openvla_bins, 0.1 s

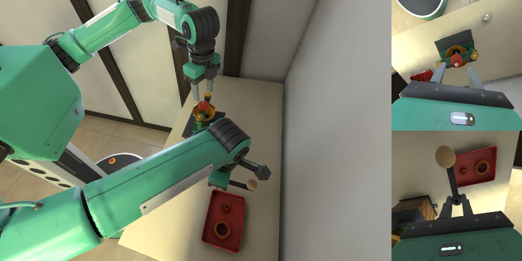R 71 143 524, 4 59 80, -31 77 -55, 23. L 24 -128 594, 6 60 80, 71 -59 39, 54. Base. Camera 1474, -6 -60 -80

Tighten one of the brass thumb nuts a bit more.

127 128 119 128 128 125 0 130 121 131 128 128 128 97 128 128 128
